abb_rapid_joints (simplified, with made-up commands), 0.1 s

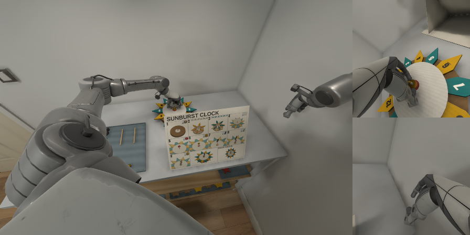R joints 84 49 -81 78 -112 55 -116, 760 -130 1112, 1 14 -99, 99 -10 0, 17, tips 16 28 122, 18 74 124, 7 47 80, -11 44 72. L joints 40 65 -53 79 102 -45 -44, 655 441 901, -2 1 -100, -64 77 2, 15, tips 16 -30 122, 18 -73 123, 7 -49 68, -11 -47 60. Torso joints 852. Base. Head 35 48. Camera 121 48 1548, 54 38 -75, 57 -82 0
T_ROB_R: MoveAbsJ [84.4,49.4,-81.0,77.9,-112.4,55.4,-115.7], v10, fine, tool0;
T_ROB_R: g_MoveTo 16.6;
T_ROB_R: Set_thumb [15.9,27.6,122.4];
T_ROB_R: Set_index [17.6,73.9,123.6];
T_ROB_R: Set_middle [6.5,46.9,80.2];
T_ROB_R: Set_ring [-10.8,43.6,71.6];
T_ROB_L: MoveAbsJ [40.1,64.8,-53.0,79.2,101.5,-45.3,-43.7], v10, fine, tool0;
T_ROB_L: g_MoveTo 15.0;
T_ROB_L: Set_thumb [16.3,-29.9,122.3];
T_ROB_L: Set_index [18.0,-73.3,123.3];
T_ROB_L: Set_middle [6.6,-48.9,68.0];
T_ROB_L: Set_ring [-10.7,-46.7,59.8];
Set_torso [851.8];
Set_base [0.0,0.0,0.0];
Set_head [35.0,48.2];

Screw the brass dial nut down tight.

T_ROB_R: MoveAbsJ [84.5,49.4,-81.0,77.8,-112.4,55.4,-115.8], v10, fine, tool0;
T_ROB_R: g_MoveTo 16.7;
T_ROB_R: Set_thumb [16.1,28.2,122.5];
T_ROB_R: Set_index [17.3,73.2,123.5];
T_ROB_R: Set_middle [6.4,47.4,80.0];
T_ROB_R: Set_ring [-10.8,43.5,71.9];
T_ROB_L: MoveAbsJ [37.5,68.5,-58.2,89.1,80.1,-32.4,-7.5], v400, fine, tool0;
T_ROB_L: g_MoveTo 16.1;
T_ROB_L: Set_thumb [16.3,-28.1,122.3];
T_ROB_L: Set_index [17.0,-73.0,123.3];
T_ROB_L: Set_middle [6.6,-47.9,74.0];
T_ROB_L: Set_ring [-10.7,-44.1,65.9];
Set_torso [851.0];
Set_base [-0.1,0.0,0.0];
Set_head [35.1,48.2];
